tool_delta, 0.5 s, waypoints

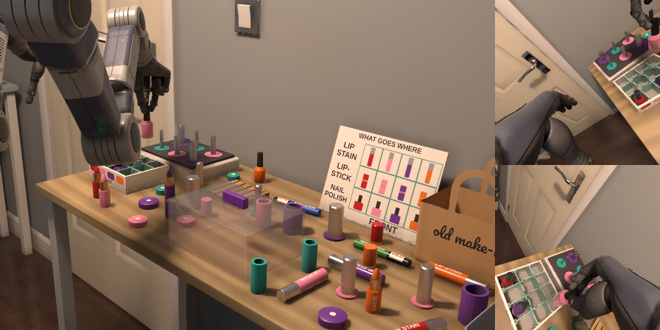R -235 344 1387, -1 100 1, 28 0 96, 7, tips 15 35 124, 24 56 125, 6 58 125, -10 42 57, -21 41 52. L -493 347 1492, 0 100 0, -70 0 -72, 96, tips 15 12 123, 21 -106 124, 4 -106 125, -13 -107 122, -28 -104 102. Base. Camera 539, 1 33 94, 100 -2 0

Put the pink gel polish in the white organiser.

R592481536500501496493t501505499i499497499m500497499r500500500l500500500 L500500500
